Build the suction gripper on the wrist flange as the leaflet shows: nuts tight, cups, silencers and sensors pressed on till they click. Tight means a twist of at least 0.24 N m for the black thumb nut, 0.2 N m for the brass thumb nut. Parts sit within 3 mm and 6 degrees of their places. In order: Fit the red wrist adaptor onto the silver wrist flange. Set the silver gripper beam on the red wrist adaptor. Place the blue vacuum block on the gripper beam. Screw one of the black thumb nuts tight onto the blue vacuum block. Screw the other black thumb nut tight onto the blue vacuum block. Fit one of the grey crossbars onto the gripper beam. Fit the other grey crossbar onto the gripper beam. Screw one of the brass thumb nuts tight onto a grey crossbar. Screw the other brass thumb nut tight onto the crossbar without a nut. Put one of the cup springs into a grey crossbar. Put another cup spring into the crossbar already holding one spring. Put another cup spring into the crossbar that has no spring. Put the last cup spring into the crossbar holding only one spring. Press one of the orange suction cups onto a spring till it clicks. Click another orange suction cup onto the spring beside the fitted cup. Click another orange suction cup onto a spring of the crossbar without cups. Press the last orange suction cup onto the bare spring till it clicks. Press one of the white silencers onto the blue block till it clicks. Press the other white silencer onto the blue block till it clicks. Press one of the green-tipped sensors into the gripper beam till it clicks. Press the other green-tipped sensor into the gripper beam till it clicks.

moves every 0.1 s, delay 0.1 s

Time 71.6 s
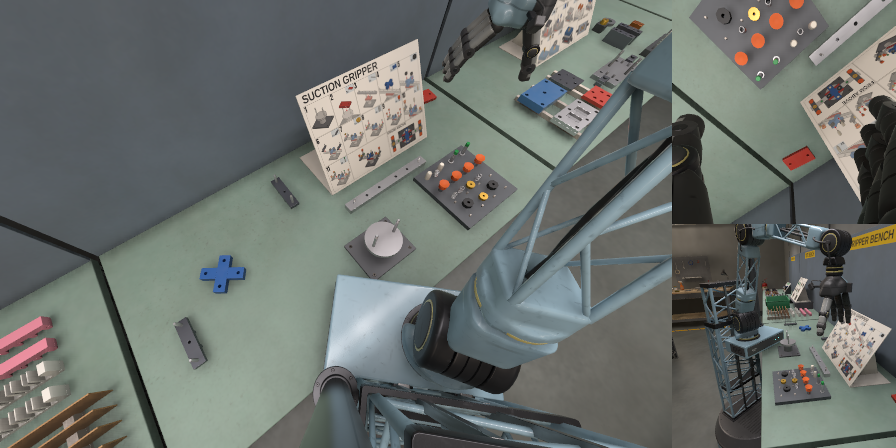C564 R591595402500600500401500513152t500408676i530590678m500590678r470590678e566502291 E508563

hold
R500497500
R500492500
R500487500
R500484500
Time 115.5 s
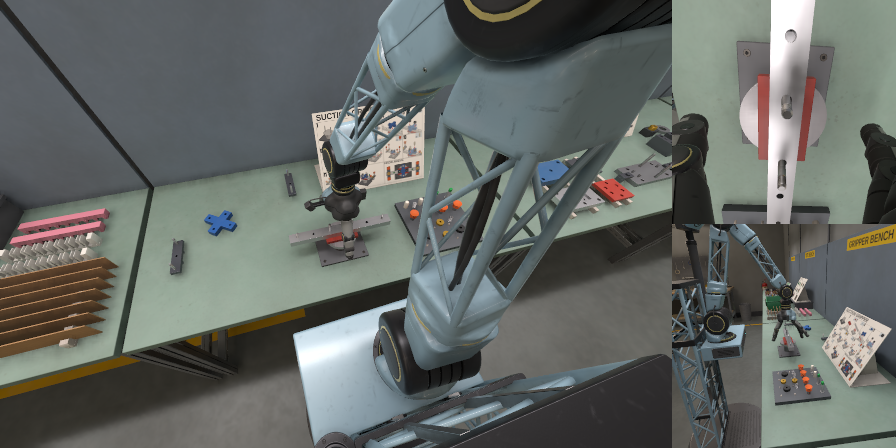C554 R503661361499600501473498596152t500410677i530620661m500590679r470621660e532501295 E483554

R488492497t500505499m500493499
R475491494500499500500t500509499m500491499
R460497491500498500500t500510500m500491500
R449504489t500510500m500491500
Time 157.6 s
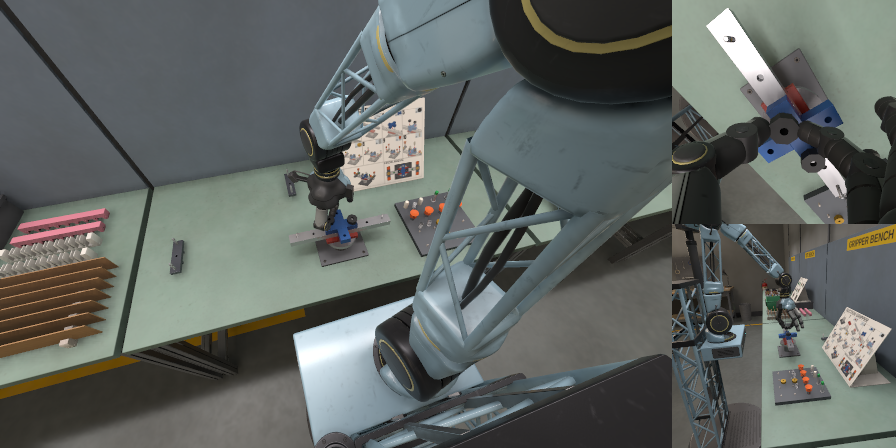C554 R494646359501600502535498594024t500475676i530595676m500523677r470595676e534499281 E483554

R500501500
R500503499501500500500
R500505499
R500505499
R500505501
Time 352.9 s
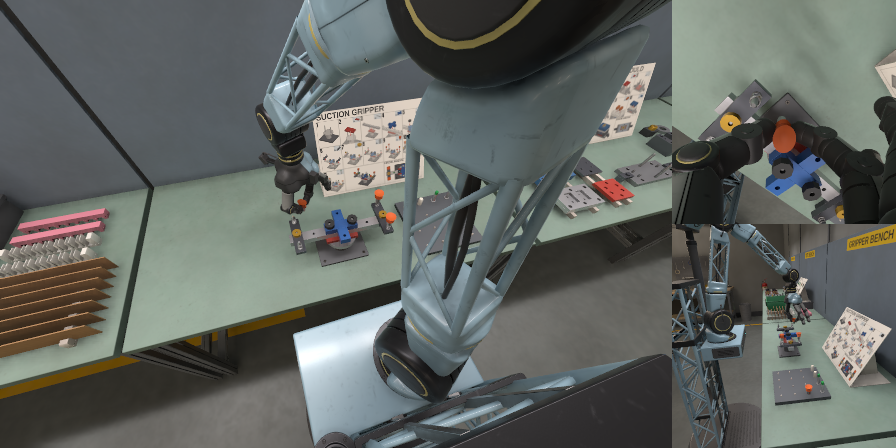C554 R472642367503600505550494587011t500481674i530594677m500515676r470595676e523501290 E483554

R486499490
R495500497
hold
hold
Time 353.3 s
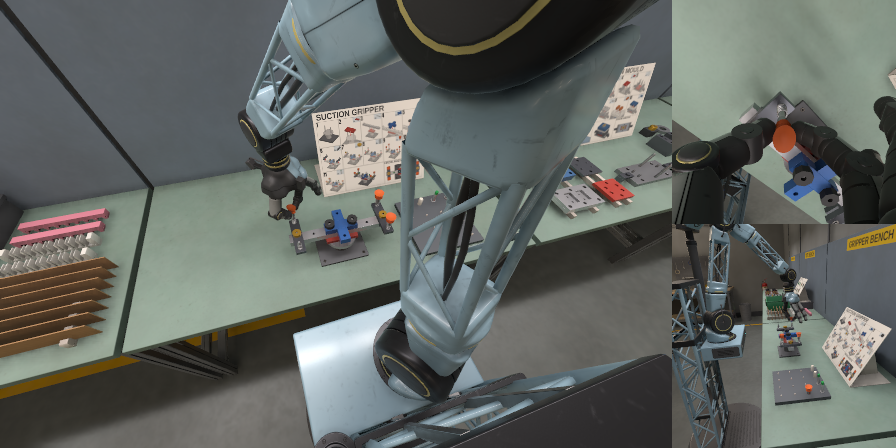C554 R467641364503600505550494587011t500481674i530594677m500515676r470595676e522501289 E483554

R500500500500500501500
R500501500501500501500
R500502499503500500500
R500504499
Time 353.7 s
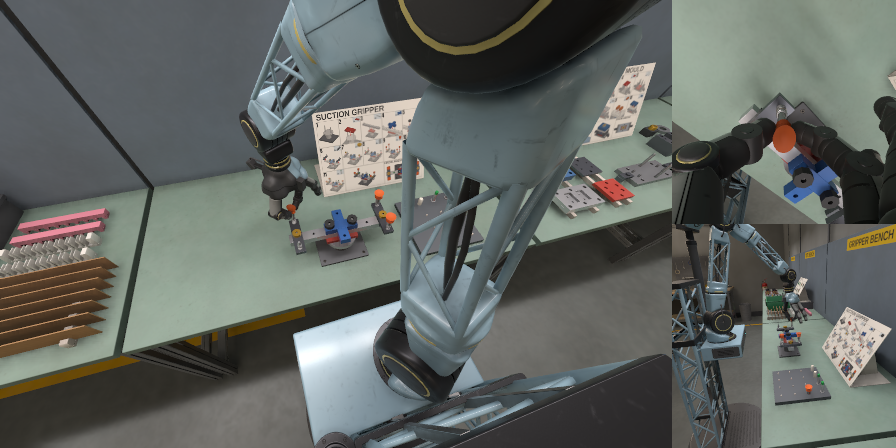C554 R467642364502600506550494587011t500481674i530594677m500515676r470595676e522501289 E483554

R500505499
R500506500
R500505500
R500505500
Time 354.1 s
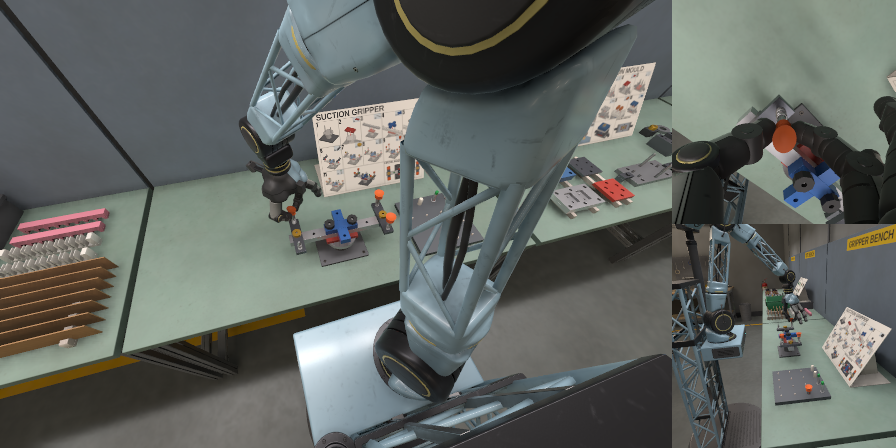C554 R467644364502600508550492587011t500481674i530594677m500516676r470595676e522501289 E483554

R500507500
R501508500
R500508500
R501507500
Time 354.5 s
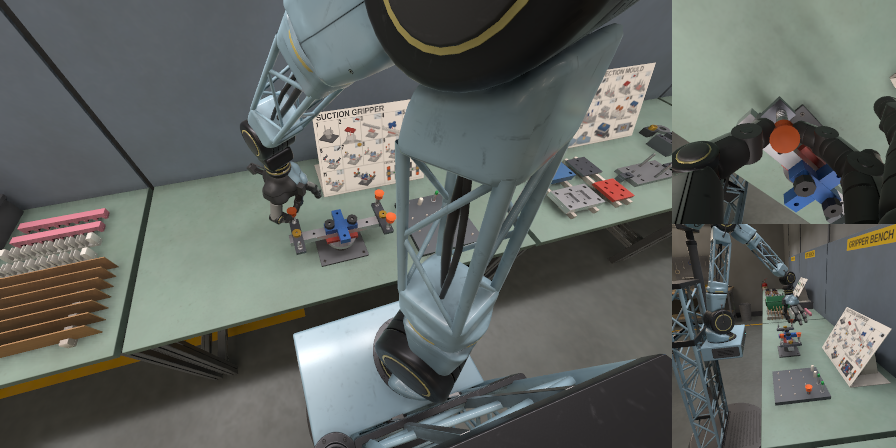C554 R467645364502600507550492587013t500480674i530594677m500517676r470595676e521501290 E483554

R500509500
R500510500
R500500501
hold
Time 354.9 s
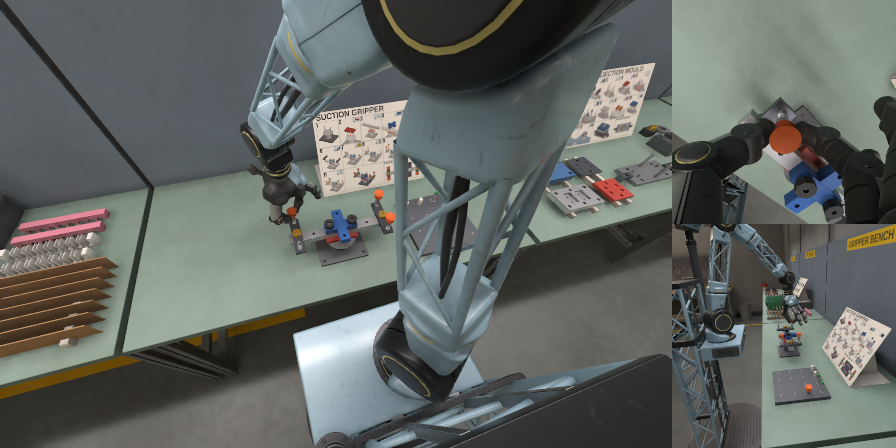C554 R466646364502600508550492587015t500480674i530594677m500518676r470595676e520501290 E483554

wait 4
R500500500
hold
Rm500465482
hold
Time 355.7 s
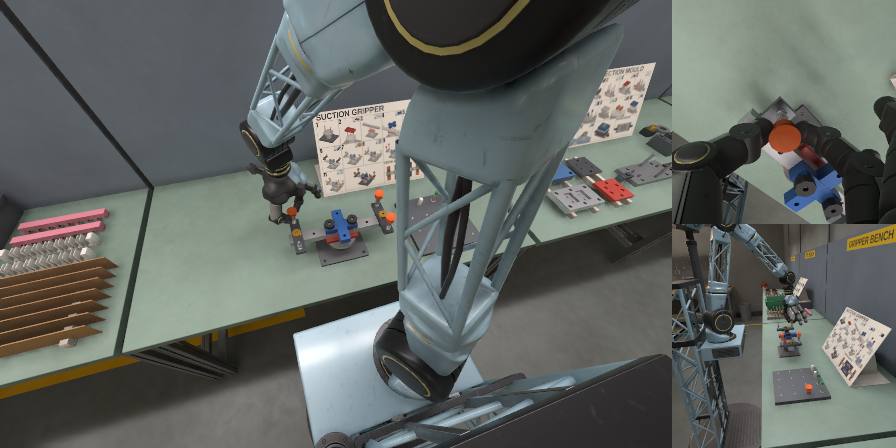C554 R467645364502600508550492587018t500478675i530594677m500520677r470595676e521501290 E483554

R500500500
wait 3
Rt500519493m500471487
Rt500507498m500488496
R501501500t500499500m500499500
Rm500501500
hold
Rt500500499
Rt500498500m500502500
Rt500493500i500509496m500506500r500508496
Rt500492501i500517491m500508500r500517491
Rt500494500i500517490m500505500r500520488
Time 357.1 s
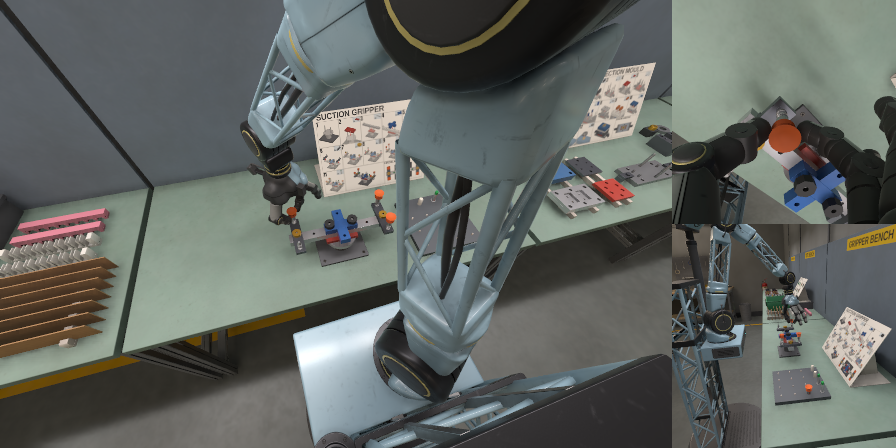C554 R467646364502600507550492587026t500474675i530596676m500524678r470596676e521501290 E483554

R500499501t500498500i500515490r500519487
R501489501i500513490r500513490
R503477501t500499500i500511491m500501500r500509493
R509470501i500508494
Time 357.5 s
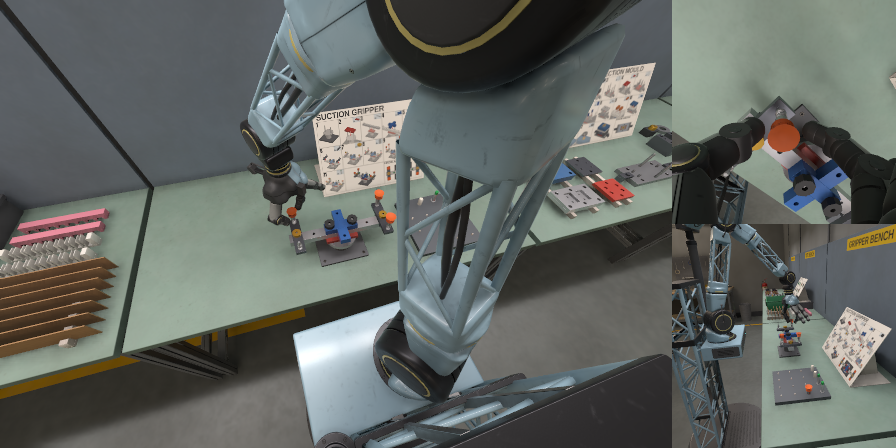C554 R467644364502600507550492587037t500469675i530617664m500529678r470620661e521501289 E483554

R516472503r500503498
R527480507
R538489510
R547497511i500502498
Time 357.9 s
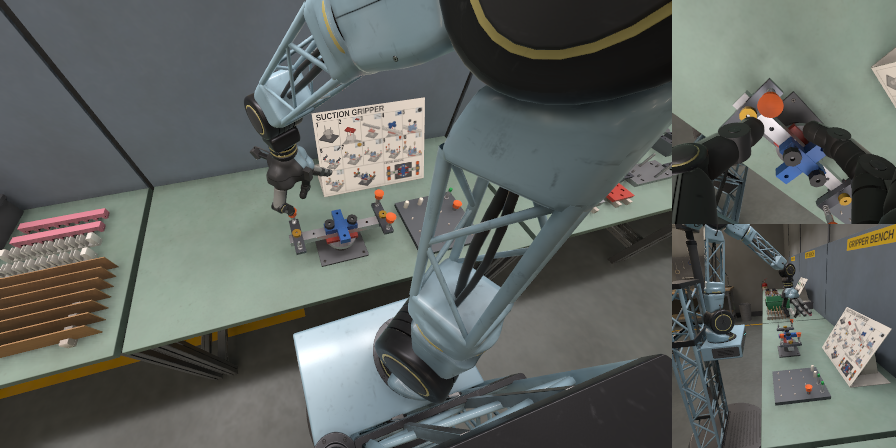C554 R474633365502600508550492587038t500468675i530623658m500529678r470624657e530499283 E483554

R551502512i500502498r500501499
R553504512
R553504513
R553504513i500503497r500502498
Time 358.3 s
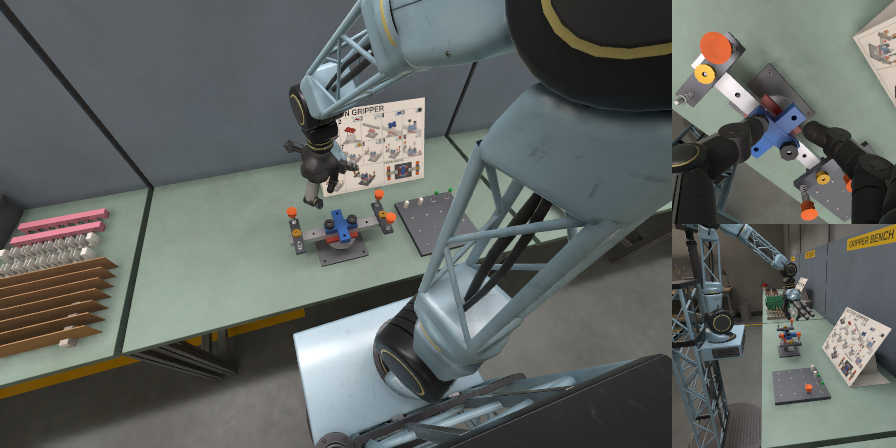C554 R494633370502600507549493587038t500468675i530623659m500530678r470623658e536499280 E483554

R553505513499500499500
R553505512
R553505512
R554504512r500503497
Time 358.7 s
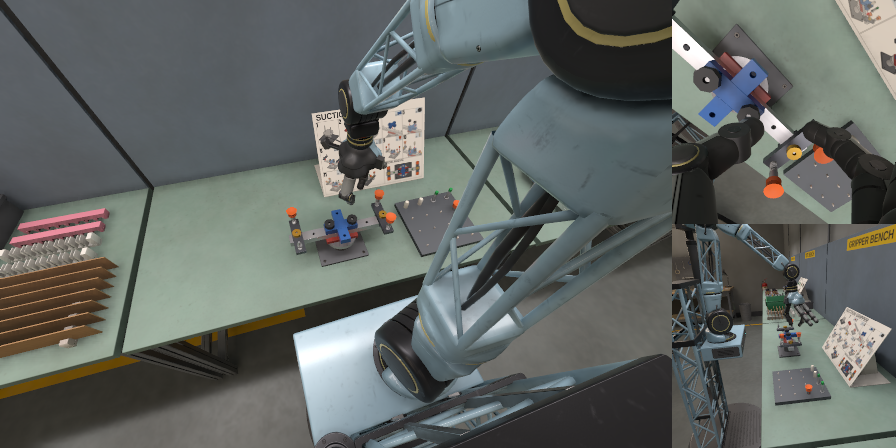C554 R516635376502600506549494587038t500468675i530622659m500530678r470623659e538499280 E483554

R553504513
R553504513
R553504513
R553504513
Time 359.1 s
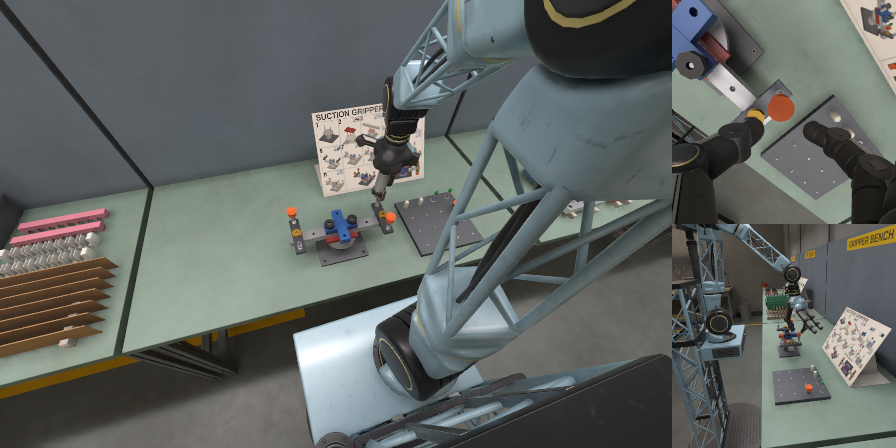C554 R539637381502600506549494587038t500468675i530622659m500530678r470623659e538499283 E483554

R553504513
R553504513499500499500
R553504513
R553505513
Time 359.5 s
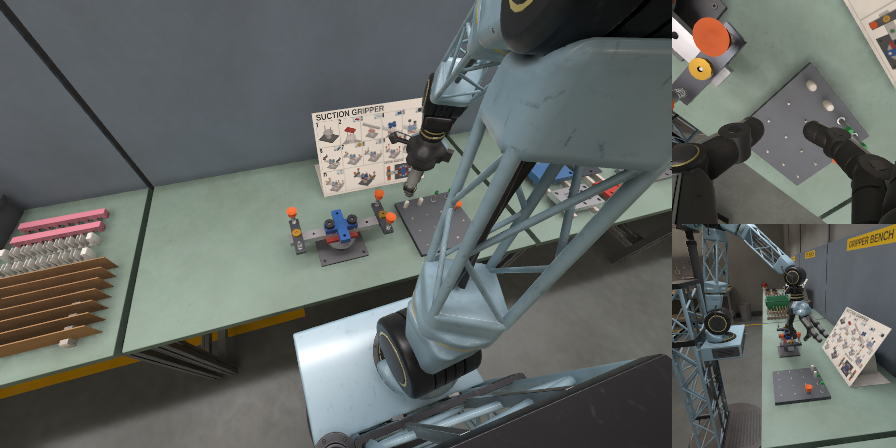C554 R561638386502600506549494587038t500468675i530622659m500530678r470622659e538500292 E483554

R554504512
R553504513e501508532
R553505513
R550509512
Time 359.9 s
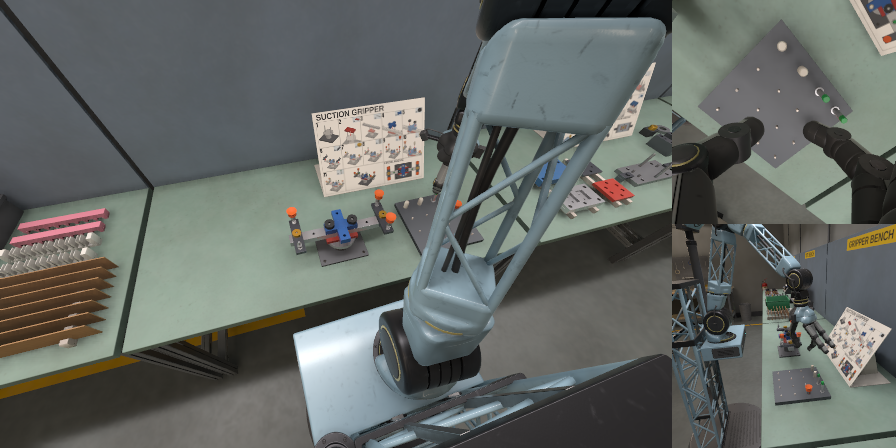C554 R583640392502600505549495587038t500468675i530622659m500530678r470622659e538503305 E483554

R548514511
R539522509
R529531508500501499500
R518538504
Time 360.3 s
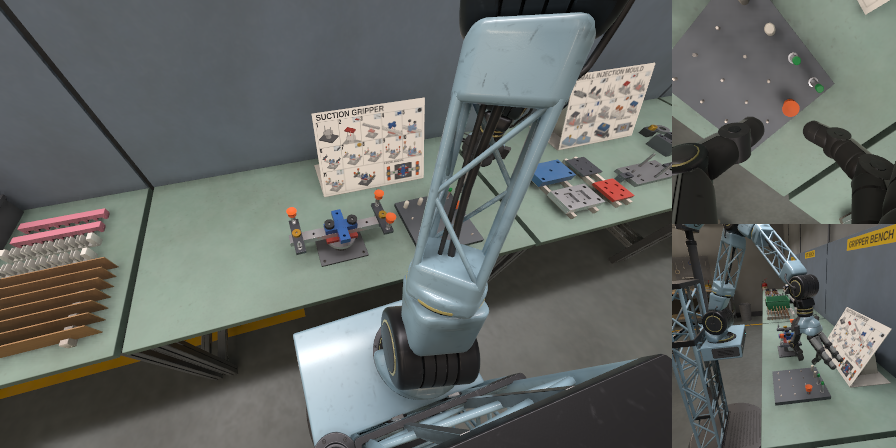C554 R603646396502600505549495587038t500468675i530622659m500530678r470622659e543509320 E483554

R510541503
R504538500
R500532500
R499519500
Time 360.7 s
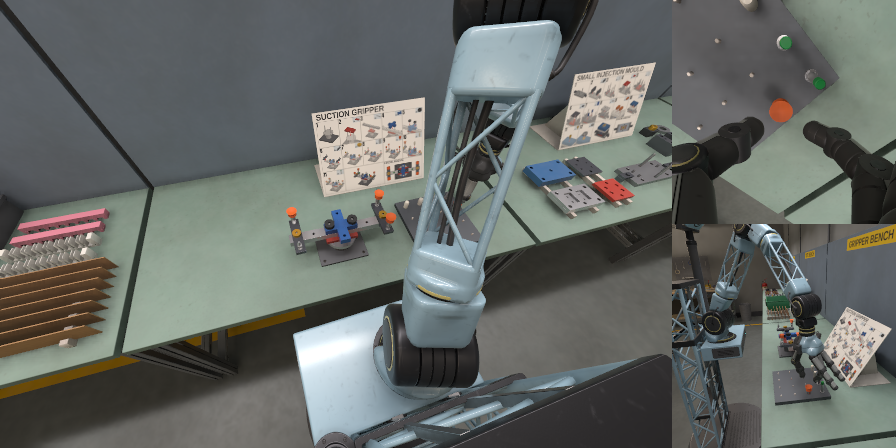C554 R608662398502600504550496587038t500468675i530622659m500530678r470622659e547515333 E483554

R499507499
hold
hold
hold
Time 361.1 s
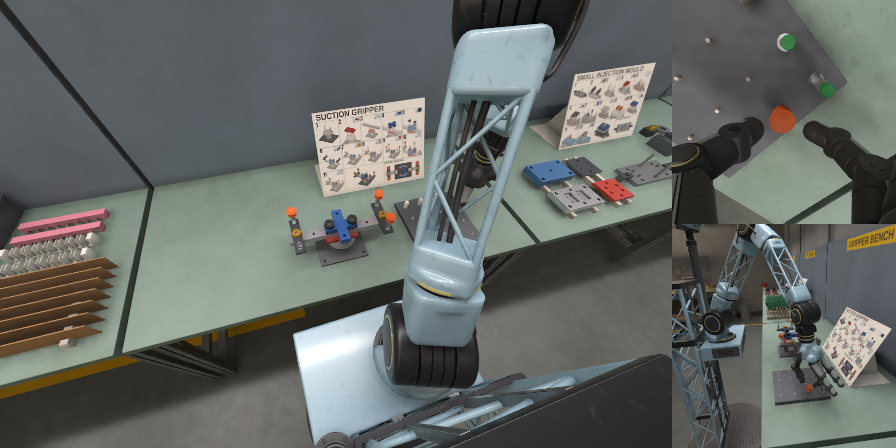C554 R608667398503600505550495586038t500468675i530622659m500530678r470622659e548517336 E483554

hold
R500510500
R500520500t500501500i500502498m500498500r500502498
R500522500t500504500m500495500
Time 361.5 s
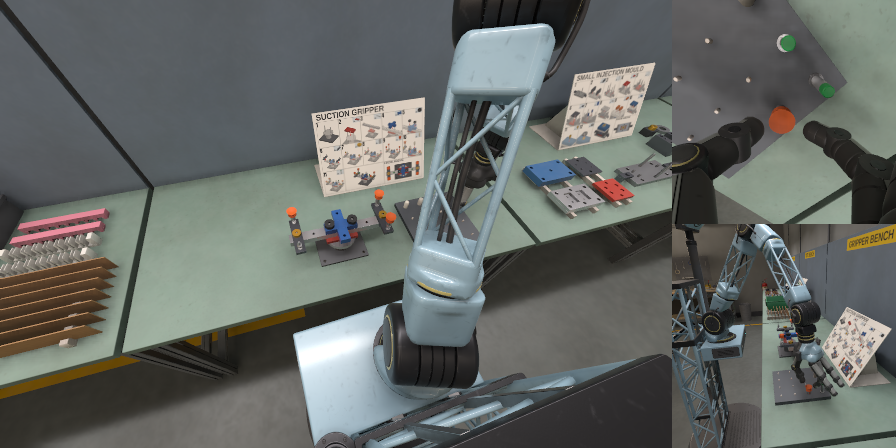C554 R608668398503600505550495586038t500468675i530622659m500530678r470622659e549517337 E483554

R500515500
Rt500504500m500495500
R500502500t500504500m500495500
Rt500504500m500495500
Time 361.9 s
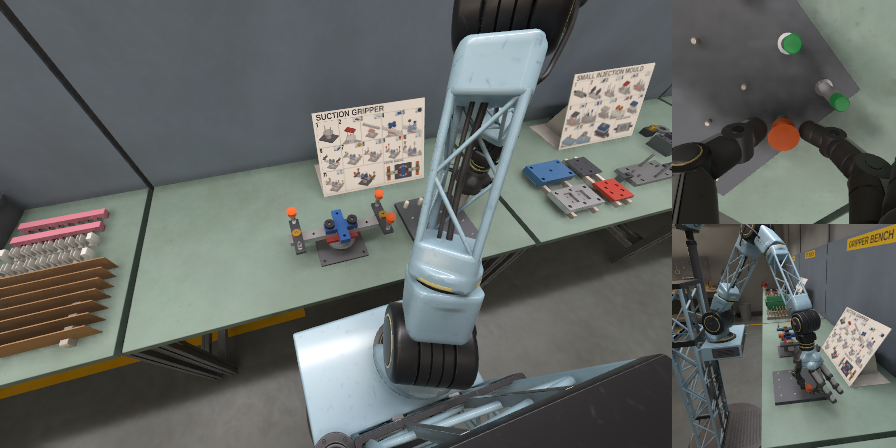C554 R608675398503600504550495586030t500471675i530621660m500525678r470621660e550520341 E483554

Rt500504500m500495500
Rt500504500m500495500
R500497500t500499500m500499499
R500483500t500508497i500501499m500486494r500501499
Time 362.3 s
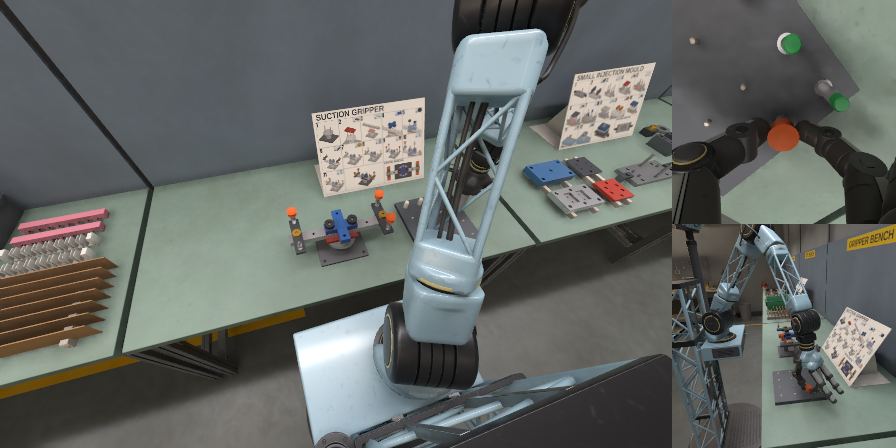C554 R608675398503600505550495586022t500475676i530621660m500520678r470621660e550520341 E483554

R500466500t500517493i500498502m500473487r500498502
R500451500t500524490i500494505m500466483r500494505
R499445500i500492506m500469484r500492506
R494444497i500492506m500469485r500492506
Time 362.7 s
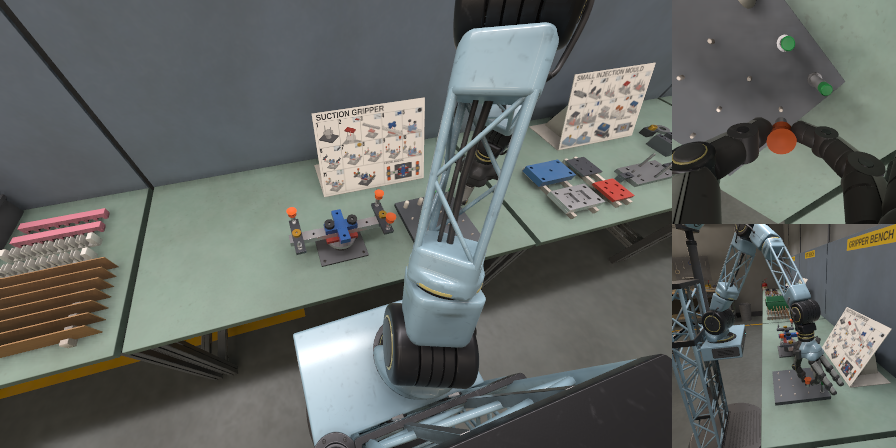C554 R608663398503600505550494586016t500477675i530619662m500516676r470619662e547515333 E483554

R485447493i500494505r500494505
R472457488499501500500i500494504m500470485r500494504
R459470484499503501500i500496503r500496503
R450484480499504501500
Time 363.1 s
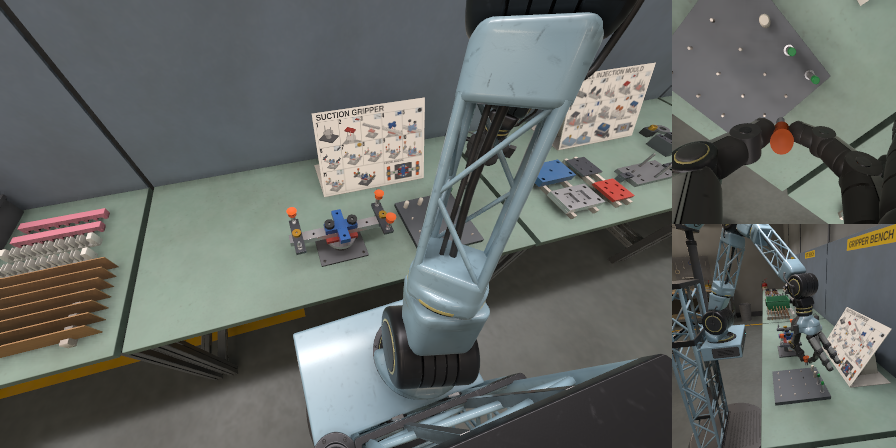C554 R602641395503600505550494586011t500479674i530610669m500514676r470610669e542507316 E483554

R447493478499504500500
R446498477499504500500
R446498477499504501500
R446498477499504501500
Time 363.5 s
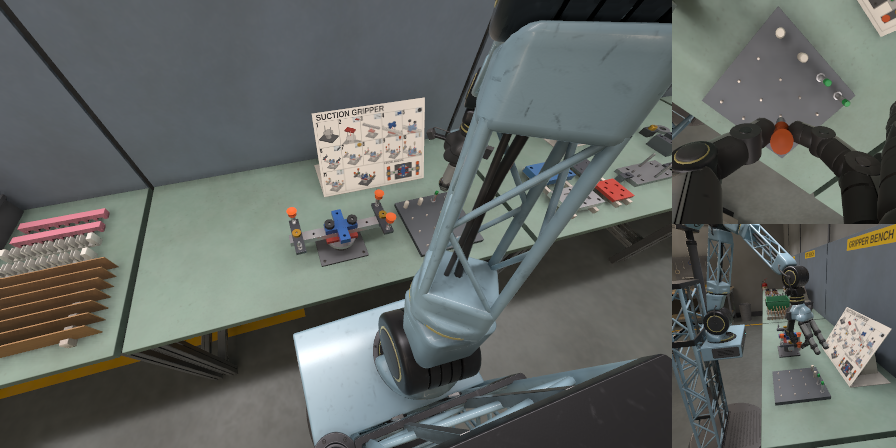C554 R581637386503600505556494583011t500479674i530607671m500514676r470607671e539501297 E483554

R446499478499504501500
R445499478499504501500
R446499477500504501500
R447498477500504501500
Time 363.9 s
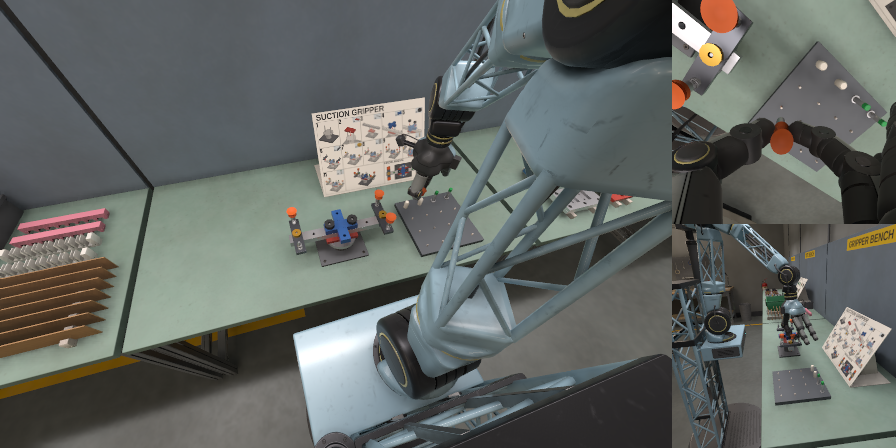C554 R558636377503600504561494579011t500479674i530607671m500513676r470607671e541499281 E483554

R447498478499504501500
R446498478499503501500
R446499478499503501500
R446498477500504501500
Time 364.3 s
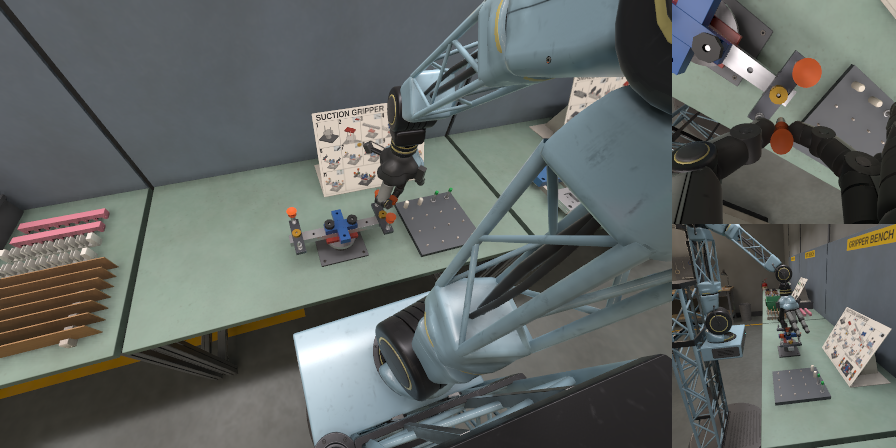C554 R536636367504600504565494576011t500479674i530607671m500513676r470607671e544499271 E483554

R446499478499504501500
R446499478499504501500e503501497
R446499478499504501500e502500500
R446498477499504501500t500520491m500472486
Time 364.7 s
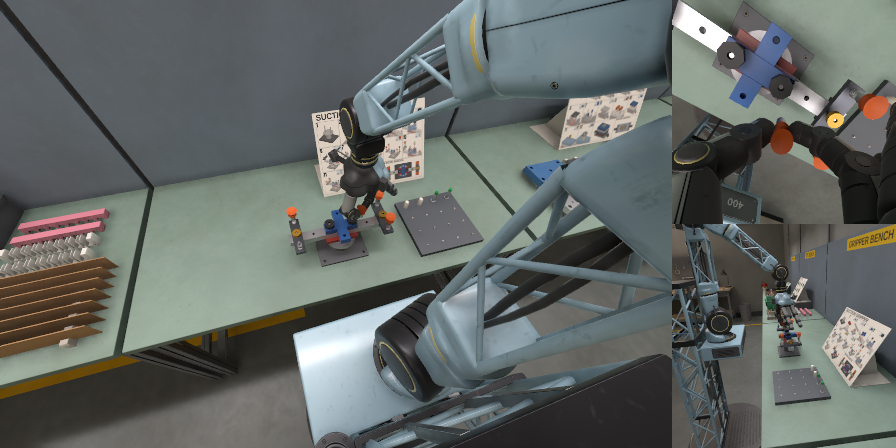C554 R514635358504600504569494572011t500479674i530607671m500513676r470607671e545499267 E483554

R446498478499504502500
R445499478499504502500
R447499479500503501500
R452502481500503501500
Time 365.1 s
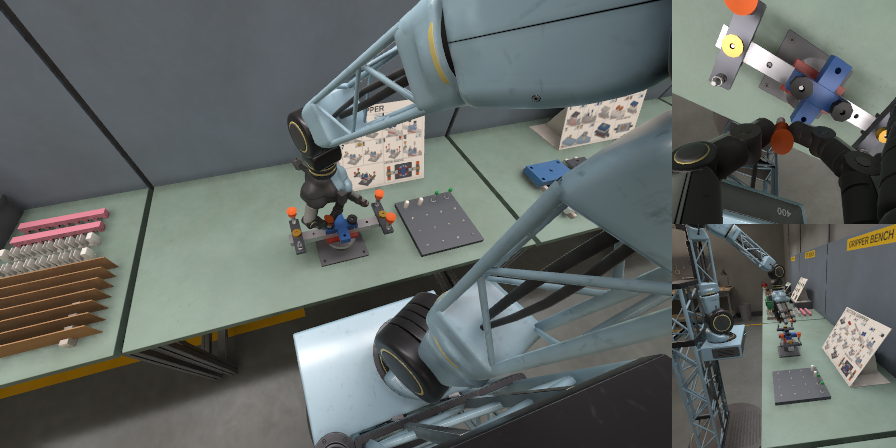C554 R491634348504600504574494568011t500480674i530607671m500514676r470607671e543499269 E483554

R461507485499503501500
R474515490
R486521495
R495516498
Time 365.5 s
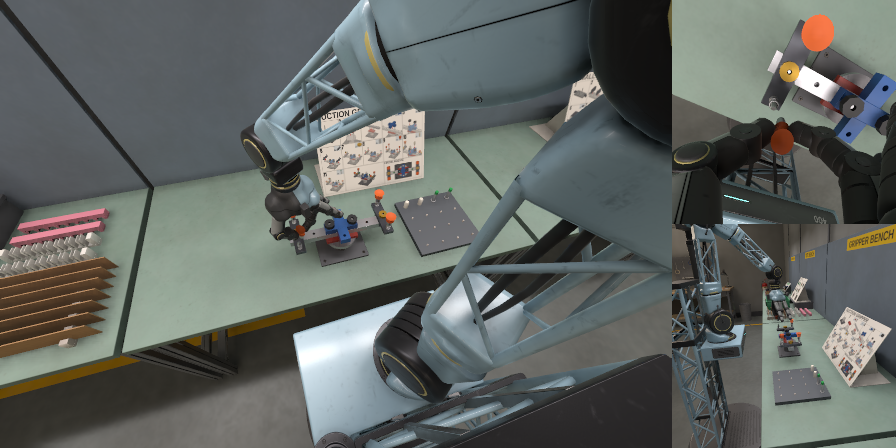C554 R475637342505600504576494565011t500480674i530607671m500514676r470607671e537498273 E483554

hold
R500500500
hold
R500500500500500501500t500518493m500473487
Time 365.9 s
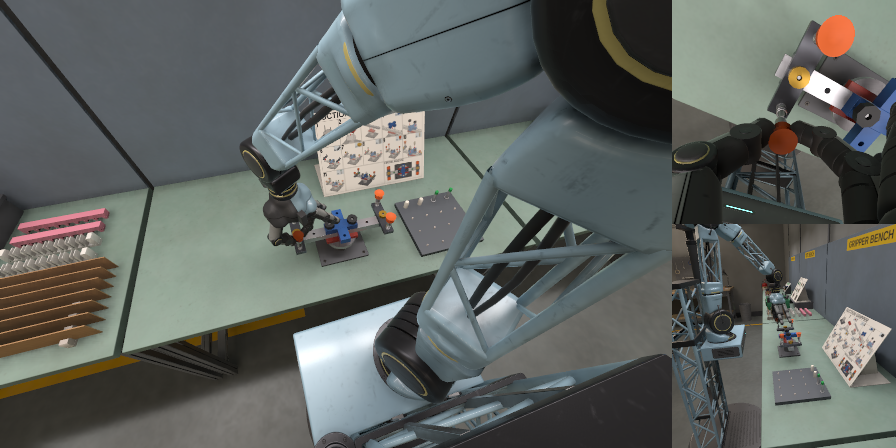C554 R474641341504600503576495565012t500479674i530607671m500515677r470607671e534499276 E483554

Rt500513495i500499500m500480491r500499500
R500500501499500500500t500507497i500499501m500488495r500498501
R499502502496500499500t500508497r500500499
R498504503495500499500i500503498
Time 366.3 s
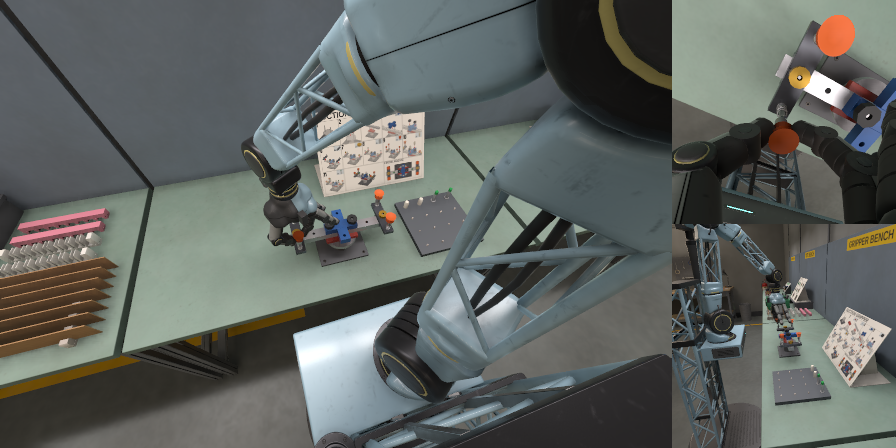C554 R474641341503600503576496565015t500478674i530604673m500517677r470603673e534499276 E483554

R499505502i500504497
R500506500
R501506499m500483493r500507496
R500506499t500512495m500478491
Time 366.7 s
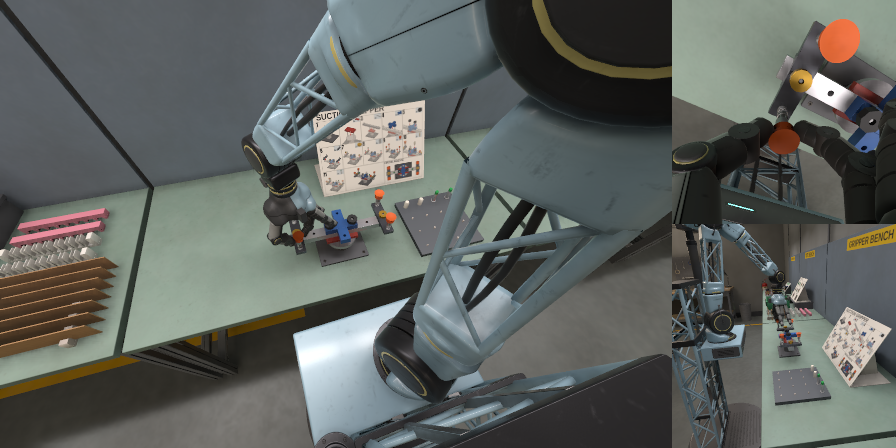C554 R473643342504600499576498565018t500478675i530602674m500519678r470601675e531499279 E483554

R500506499t500515494i500506496m500475489
R500506499t500517493m500472487
R501507499t500519492m500469485
R501508499499501500500t500521491m500466483
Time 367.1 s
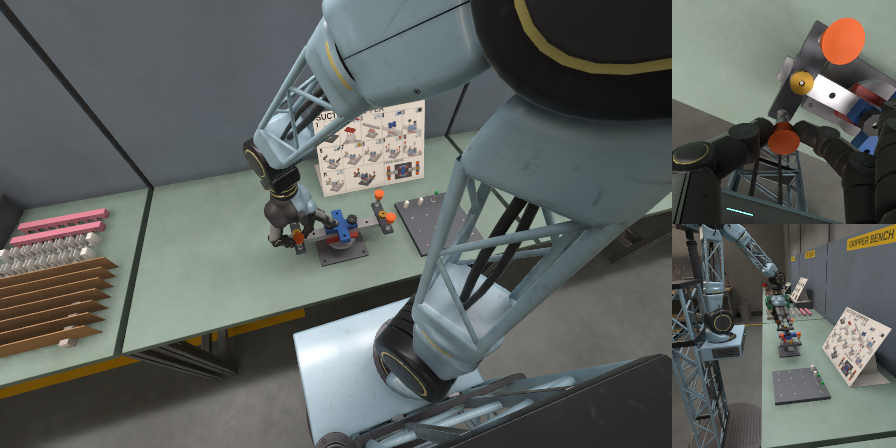C554 R473645342504600499576498565017t500478674i530602674m500519677r470606671e530499280 E483554

R501510499
R501511499m500465483
R500500499500500500500
R501499499
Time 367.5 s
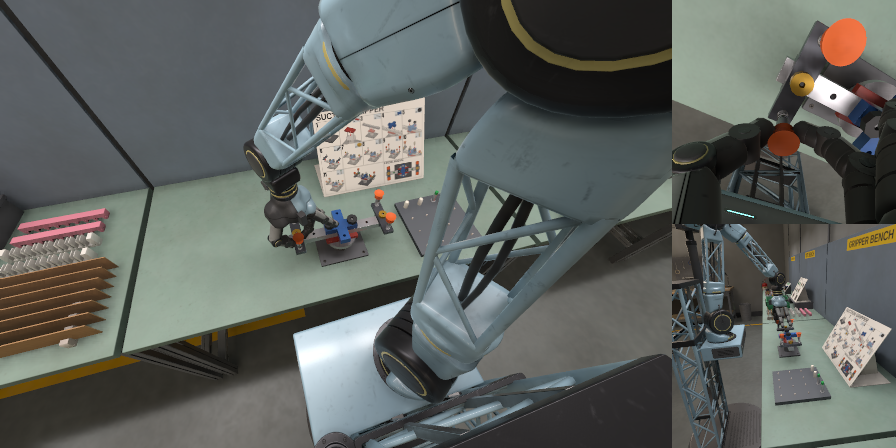C554 R473646342504600498576498564017t500479674i530603674m500518676r470607671e530499281 E483554

hold
hold
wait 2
R500500500
hold
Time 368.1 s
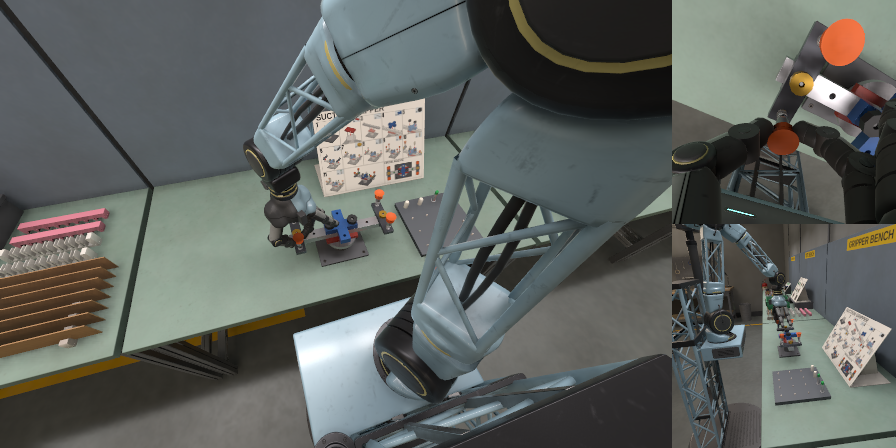C554 R473645342504600498576498564017t500478674i530603674m500518677r470607671e530499280 E483554

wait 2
Rt500514495i500503498m500477490
R501500499t500503499i500501499m500494498r500501500
R501500498t500499500i500501500m500500501
R501501498m500501500
